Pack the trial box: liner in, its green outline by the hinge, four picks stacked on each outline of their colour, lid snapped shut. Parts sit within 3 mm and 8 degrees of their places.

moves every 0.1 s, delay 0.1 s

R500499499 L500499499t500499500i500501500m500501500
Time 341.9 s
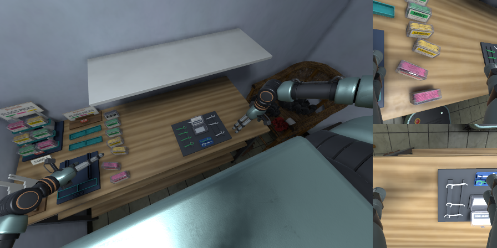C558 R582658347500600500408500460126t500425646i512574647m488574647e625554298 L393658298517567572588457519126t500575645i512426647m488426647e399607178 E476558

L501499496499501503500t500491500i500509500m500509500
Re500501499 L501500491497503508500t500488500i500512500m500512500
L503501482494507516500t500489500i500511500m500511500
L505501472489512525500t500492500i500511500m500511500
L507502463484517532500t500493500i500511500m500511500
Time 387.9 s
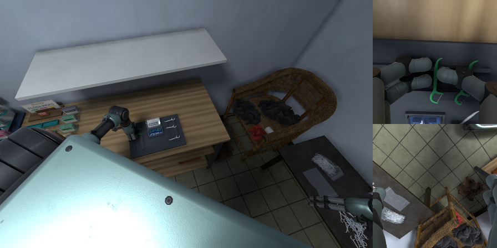C558 R641658251500600500409500540126t500425646i512574647m488574647e634553186 L419702352500600500473500596003t500510630i512489631m488490631e404614280 E524558

Lt500496500i500506500m500505500
Lt500501500i500500499m500501500
L500496499t500499498i500500499m500502498
L500489499t500498497i500501498m500503497
L503478500500500501500m500502498
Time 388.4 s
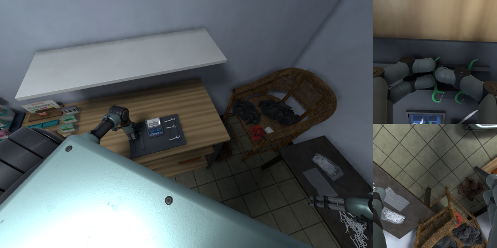C558 R641658251500600500409500540126t500425646i512574647m488574647e634553186 L419701352500600500473500596000t500509630i512492630m488493631e404614280 E524558

L509467501499500503500t500496498i500503499m500503499
L523469503497500508500
L540482506496499515500
L553494508495498519500t500497498i500501500m500503498
L557498508494499521500
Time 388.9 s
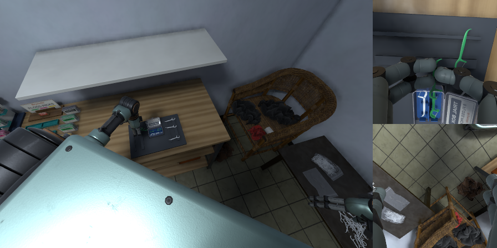C558 R641657251500600500409500540126t500425646i512574647m488574647e635553187 L431689354484599496472500596000t500508630i512493630m488493631e410617282 E524558

L549499506495499518500
L534498504496500513500
L519499501498500507500
L507500500499500503500
hold
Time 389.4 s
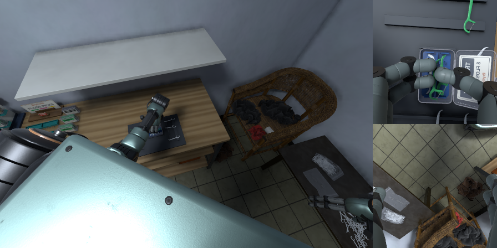C558 R640658251500600500409500540126t500425646i512574647m488574647e634553186 L448689356462592488471500596000t500508630i512493630m488493631e443626289 E524558

hold
hold
hold
L497504502501500497500
L495509506502501494500
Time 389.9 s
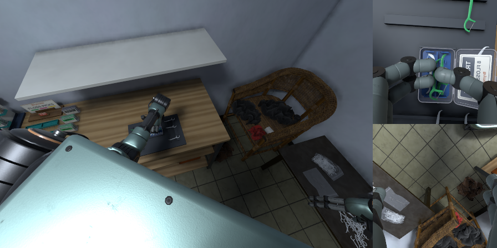C558 R641658251500600500409500540126t500425646i512574647m488574647e634553186 L449689357462592488471500596000t500508630i512493630m488493631e444626289 E524558

L494512507502501494500
L496513506502500495500
L498511504501500496500
L500508501
hold
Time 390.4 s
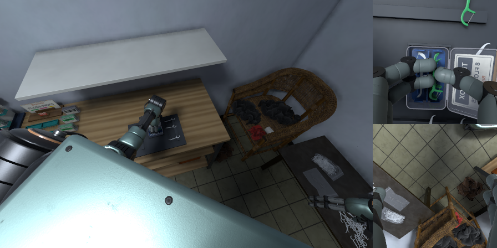C558 R641658251500600500409500541126t500425646i512574647m488574647e634553186 L448696360470595491472500596000t500508630i512493630m488492631e441625291 E524558

Lt500498499
Lt500499500i500501500m500501500
Lt500501500i500499500m500499500
Lt500502500i500497500m500497500
Lt500504500i500496500m500496500
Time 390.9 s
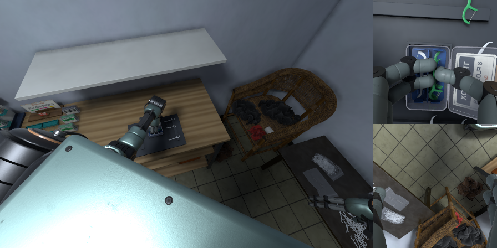C558 R641658251500600500409500540126t500425646i512574647m488574647e634553186 L448696360470595491472500596000t500509630i512493631m488492631e442625291 E524558

Lt500506500i500493500m500493500
hold
Lm500497499
hold
hold
hold
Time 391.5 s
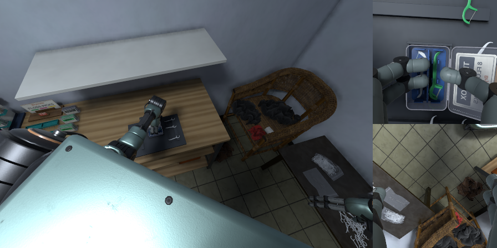C558 R641658251500600500409500540126t500425646i512574647m488574647e634553186 L448696360470595491472500596012t500515630i512486631m488486630e441625291 E524558

hold
L499498500
L499497500
L499495500
L499493499
L499492499
L499495499
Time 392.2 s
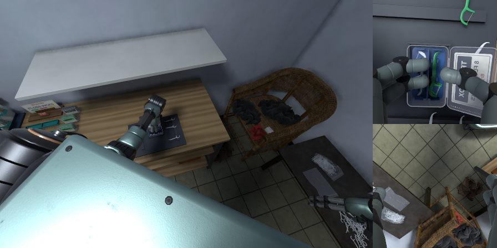C558 R641658251500600500409500540126t500425646i512574647m488574647e634553186 L448694360470595491472500596012t500515630i512486631m488486630e441625291 E524558

hold
hold
L491500500501501498500
L480500501501502495500
L463501502502503490500
L449502503503504486500
